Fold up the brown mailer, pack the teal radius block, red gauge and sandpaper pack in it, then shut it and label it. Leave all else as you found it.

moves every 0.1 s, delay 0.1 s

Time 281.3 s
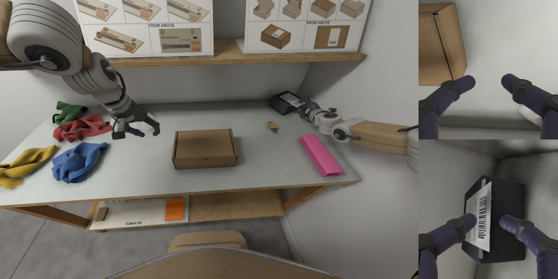C549 R618610404509532594518593467024t500479646i500520646e613557289 L446589332508597524400509496028t500522646i500478647e398509285 E497549

hold
hold
Rt500505500i500495500
hold
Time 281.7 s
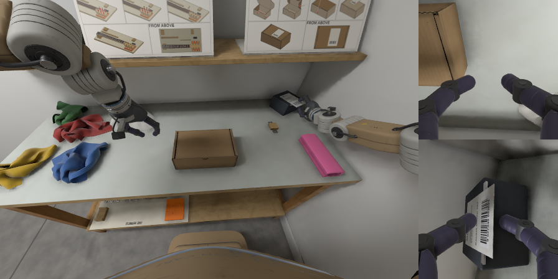C549 R618610405510532594518593467024t500480646i500520646e612557290 L446589332508597524400509496028t500522646i500478647e398509285 E497549

Rt500505500i500495500
Rt500505500i500495500
Rt500505500i500495500
Rt500505500i500495500
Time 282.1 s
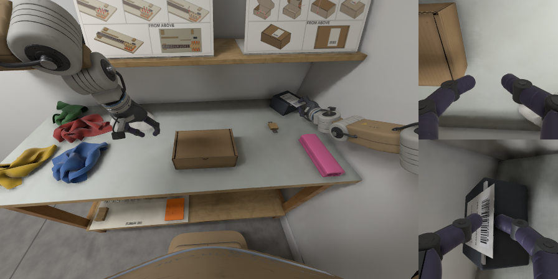C549 R618610405510532594518593467010t500487646i500514647e612557290 L446589332508597524400509496028t500522646i500478647e398509285 E497549

Rt500505500i500495500
Rt500505500i500495500
Rt500505500i500495500
Rt500501499i500498499
